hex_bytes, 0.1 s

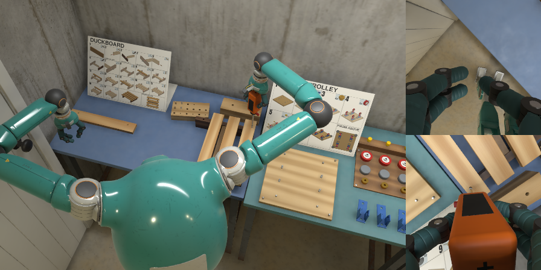R 209 1232 1060, -3 100 2, -64 -4 77, 35, tips 0 -23 143, 12 29 147, -12 29 146. L -527 1269 915, 0 100 2, 90 -1 44, 12, tips 0 15 146, 12 -14 147, -12 -14 147. Base. Camera 1483, -1 81 59, 100 1 0

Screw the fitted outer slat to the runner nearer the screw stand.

7FB7F3809800800800D70800800800800800800800800800800800800800800800E63800800800800800800800800800800800800
